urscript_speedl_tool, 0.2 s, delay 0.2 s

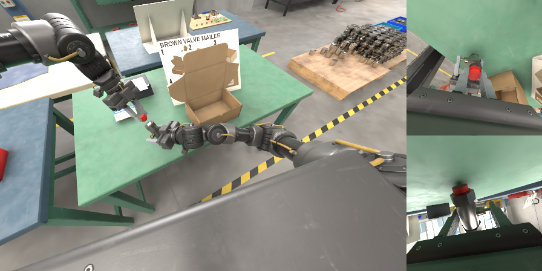R -212 501 339, -85 42 34, -37 1 -93, 65. L -246 415 368, 39 91 -16, 37 1 93, 26. Base. Camera 558, 0 83 55, 100 0 0

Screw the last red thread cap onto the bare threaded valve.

speedl(in_tool([0.000, 0.000, 0.000, 0.00, 0.00, 0.00]), a=5) # right
rq_move(128) # right
speedl(in_tool([-0.005, 0.001, 0.058, -0.03, -0.04, -0.03]), a=5) # left
rq_move(255) # left
set_base([0.000, 0.000, 0.00])
